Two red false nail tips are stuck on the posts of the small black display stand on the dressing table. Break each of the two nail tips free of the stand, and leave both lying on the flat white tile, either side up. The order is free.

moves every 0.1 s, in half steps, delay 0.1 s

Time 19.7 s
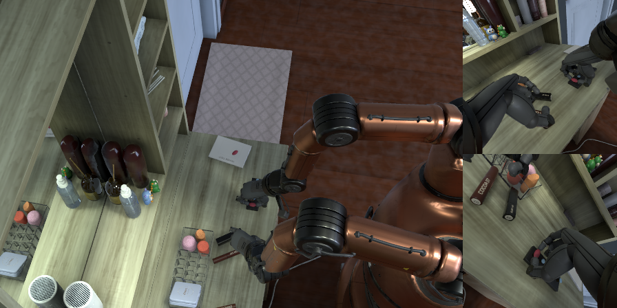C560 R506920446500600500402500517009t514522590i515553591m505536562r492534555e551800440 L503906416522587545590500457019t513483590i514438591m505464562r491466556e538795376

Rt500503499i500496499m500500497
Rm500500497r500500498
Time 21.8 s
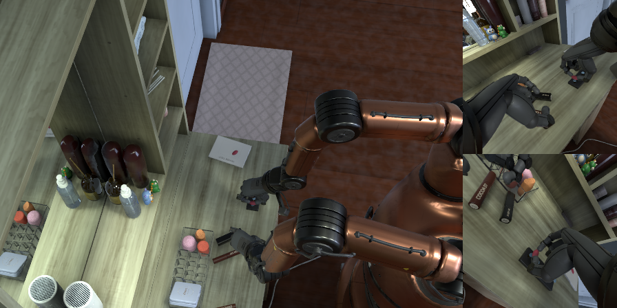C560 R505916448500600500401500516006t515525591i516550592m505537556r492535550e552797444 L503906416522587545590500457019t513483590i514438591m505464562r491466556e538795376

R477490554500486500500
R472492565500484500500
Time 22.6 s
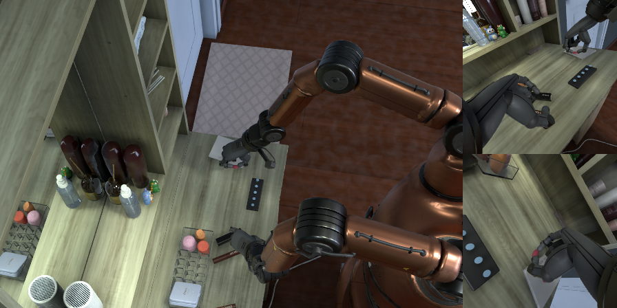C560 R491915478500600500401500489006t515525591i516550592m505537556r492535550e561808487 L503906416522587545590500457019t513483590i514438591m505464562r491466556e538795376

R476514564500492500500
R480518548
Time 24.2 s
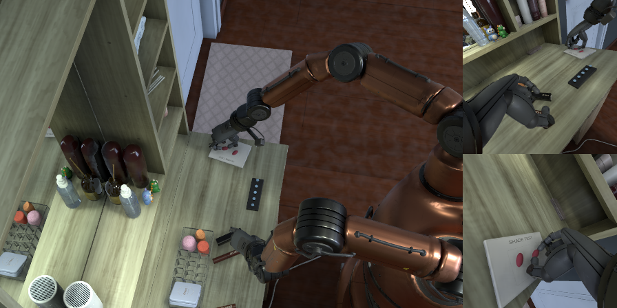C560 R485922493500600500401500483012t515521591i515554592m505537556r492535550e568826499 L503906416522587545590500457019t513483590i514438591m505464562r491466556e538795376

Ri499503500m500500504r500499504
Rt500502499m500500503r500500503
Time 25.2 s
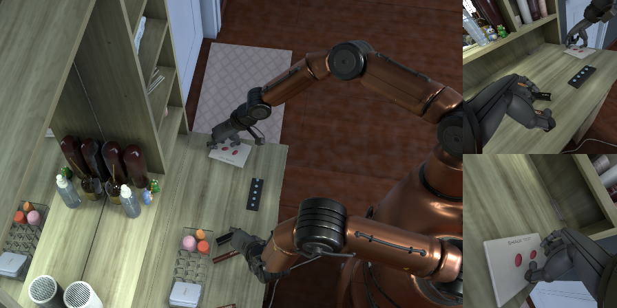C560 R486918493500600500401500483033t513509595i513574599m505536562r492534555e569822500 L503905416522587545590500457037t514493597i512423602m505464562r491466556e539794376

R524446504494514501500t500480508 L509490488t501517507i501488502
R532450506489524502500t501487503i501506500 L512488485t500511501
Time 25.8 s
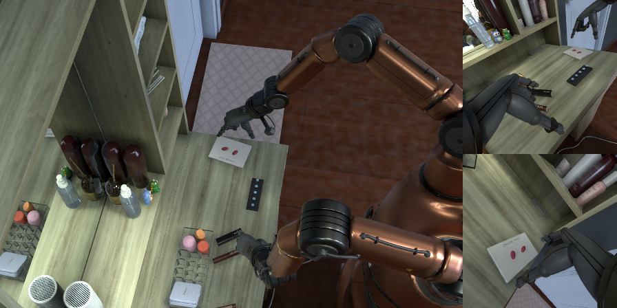C560 R497904495495599489401496512059t513490603i513589604m505536562r492534555e570798497 L507901411522587545590500457061t512511603i513411604m505464562r491466556e540789372

R552474512488532503500 L521478477
R554476511488532503500 L519478477
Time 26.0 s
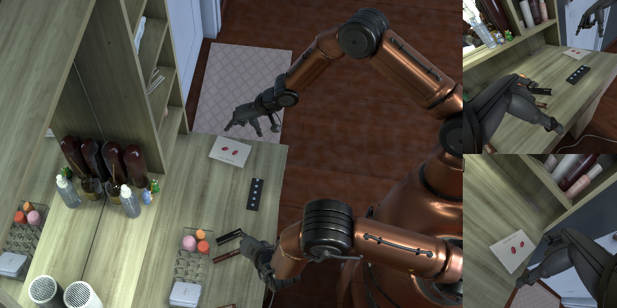C560 R501902496493599487402496521060t513489603i513589604m505536562r492534555e571795496 L509899409522587545590500457061t512511603i513411604m505464562r491466556e540788372

R554478511486532504500 L520480478
R555482513486532504500 L518482480
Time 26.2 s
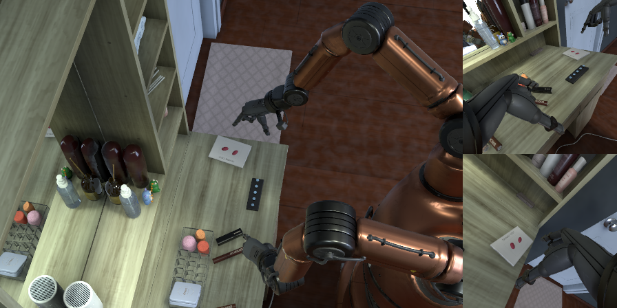C560 R508899498489598482407496536061t513489603i513589604m505536562r492534555e574788496 L511896406522587545590500457061t512511603i513411604m505464562r491466556e542784369

R558484514488532503500 L515482482
R557484512488532503500 L512484485
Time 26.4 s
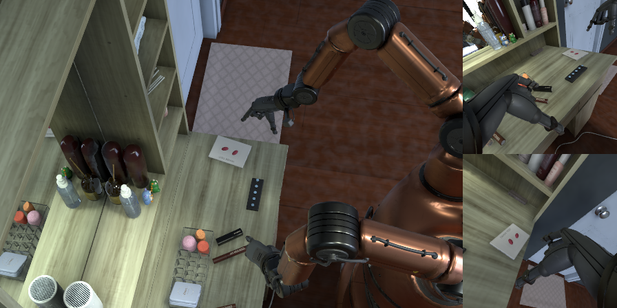C560 R514897499485597479412497547060t513489603i513589604m505536562r492534555e577785496 L513894404522587545590500457061t512511603i513411604m505464562r491466556e543782367

R554484511488530503500 L510486486e508486497
R547488511489526502500 L510490489
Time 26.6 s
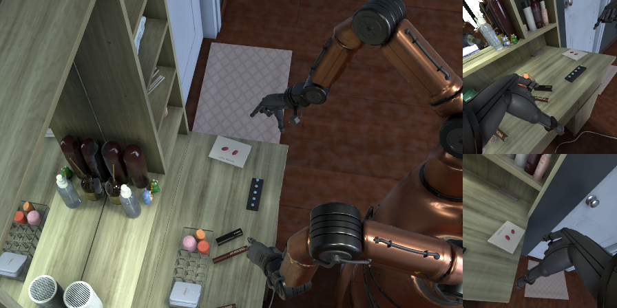C560 R520895500481595476418498557060t513489603i513589604m505536562r492534555e579782497 L514893402522587545590500457061t512511603i513411604m505464562r491466556e544780367

R537492507491520501500 L509492492
R522496505494512501500
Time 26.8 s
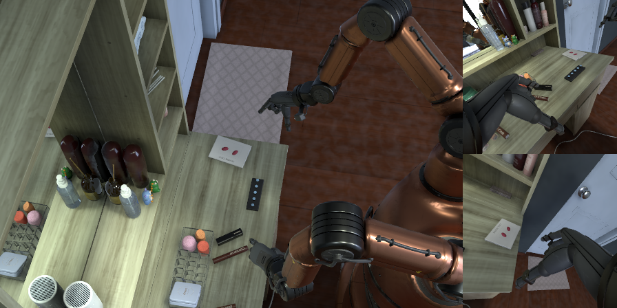C560 R524894501479594474423500563060t513489603i513589604m505536562r492534555e582780498 L515892402522587545590500457061t512511603i513411604m505464562r491466556e544780367

hold
hold
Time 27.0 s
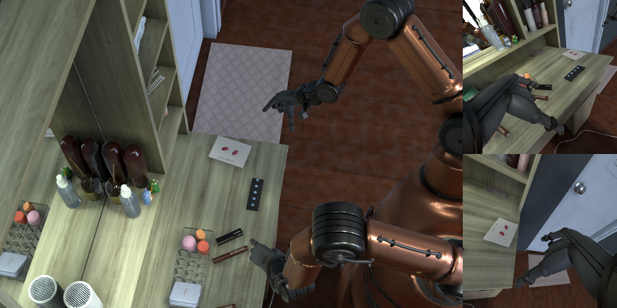C560 R525894501478594474424500565060t513489603i513589604m505536562r492534555e582780498 L515892401522587545590500457061t512511603i513411604m505464562r491466556e544779366

L500498500
hold
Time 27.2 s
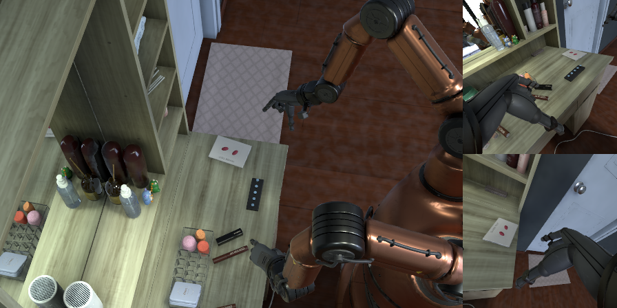C560 R525894501478594474424500565060t513489603i513589604m505536562r492534555e582780498 L515892401522587545590500457061t512511603i513411604m505464562r491466556e544779366

hold
hold
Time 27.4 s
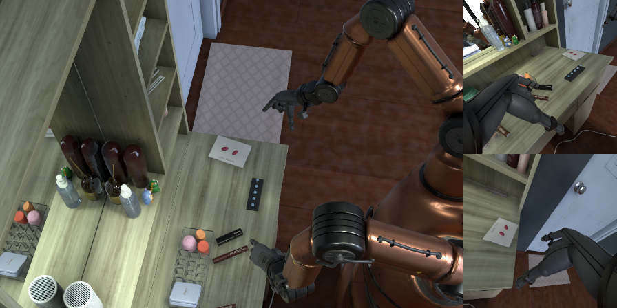C560 R525894501478594474424500565060t513489603i513589604m505536562r492534555e582780498 L515892401522587545590500457061t512511603i513411604m505464562r491466556e544779366

hold
hold
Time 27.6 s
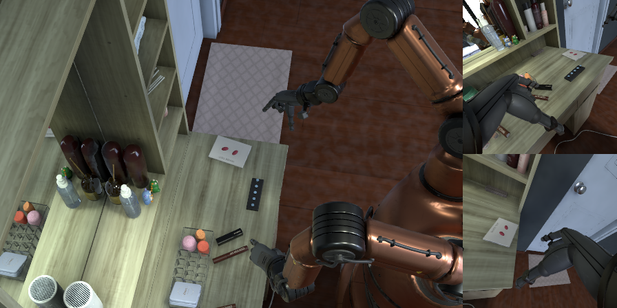C560 R525894501478594474424500565060t513489603i513589604m505536562r492534555e582780498 L515892401522587545590500457061t512511603i513411604m505464562r491466556e544779366

hold
hold
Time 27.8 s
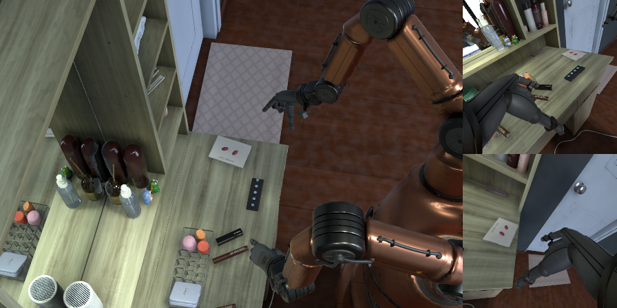C560 R525894501478594474424500565060t513489603i513589604m505536562r492534555e582780498 L515892401522587545590500457061t512511603i513411604m505464562r491466556e544779366

hold
hold
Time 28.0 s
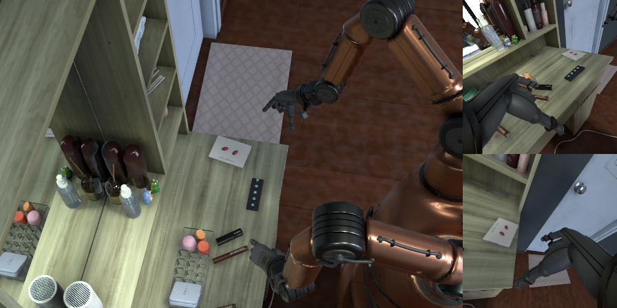C560 R525894501478594474424500565060t513489603i513589604m505536562r492534555e582780498 L515892401522587545590500457061t512511603i513411604m505464562r491466556e544779366

done
